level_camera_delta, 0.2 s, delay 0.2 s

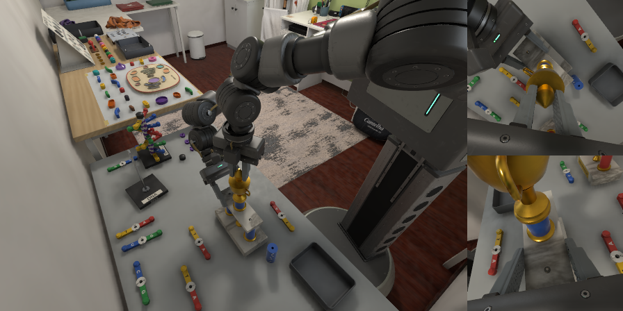R -18 597 431, 42 63 -65, -84 0 -55, 56. L 2 450 401, 0 100 0, 90 0 -44, 24. Camera 727, -2 69 72, 100 3 0

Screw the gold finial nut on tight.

R500500500500500500484 L500500499500617500486
